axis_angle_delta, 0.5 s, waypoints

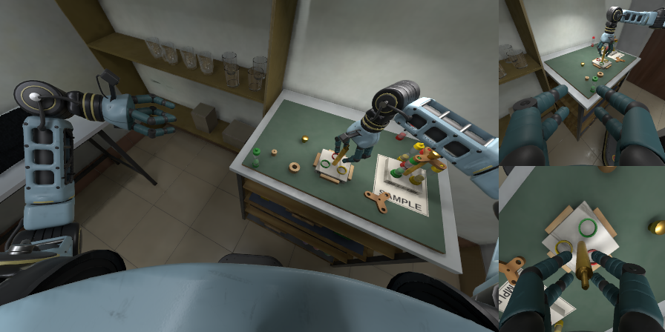R 492 -309 90, 3 2 -100, 90 43 3, 26, tips 19 -21 131, 19 21 131, -19 21 131, -19 -21 131. L 458 240 249, 31 -86 -41, -93 -36 5, 39, tips 19 28 131, 19 -27 131, -19 -27 131, -19 27 131. Base. Camera 123 4 553, 54 3 -84, 6 -100 0

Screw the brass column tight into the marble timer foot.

right position: 0.0 0.0 0.1; rotation: -0.19 0.02 -0.98 0.7; gripper: 1.2; thumb: 0.0 0.8 0.0; index: 0.0 -0.8 0.0; middle: 0.0 -0.8 0.0; ring: 0.0 0.9 0.0
left position: 0.0 0.1 0.0; gripper: 3.8; thumb: 0.0 0.0 0.0; index: 0.0 0.1 0.0; middle: 0.0 0.1 0.0; ring: 0.0 -0.1 0.0
base: 0.0 0.0 0.0
